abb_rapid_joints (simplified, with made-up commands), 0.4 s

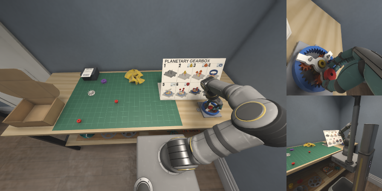R joints -92 -27 -118 113 -67 71 122, 325 -307 65, 1 0 -100, -45 -89 0, 30, tips 12 18 105, 20 60 106, 5 61 105. Torso joints 452. Base. Camera 14 155 616, 61 -2 -79, -4 -100 0
MoveAbsJ [-91.5,-27.0,-117.7,113.4,-66.6,71.4,121.8], v10, fine, tool0;
g_MoveTo 29.7;
Set_thumb [12.3,18.1,104.6];
Set_index [20.0,60.1,105.5];
Set_middle [5.4,60.7,105.0];
Set_torso [451.5];
Set_base [0.0,0.0,0.0];

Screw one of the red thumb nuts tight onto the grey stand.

MoveAbsJ [-51.0,-21.0,-93.1,129.1,-70.2,28.2,68.2], v500, fine, tool0;
g_MoveTo 30.1;
Set_thumb [12.4,18.3,104.6];
Set_index [20.0,60.3,105.5];
Set_middle [5.4,61.2,105.4];
Set_base [0.0,0.1,0.0];
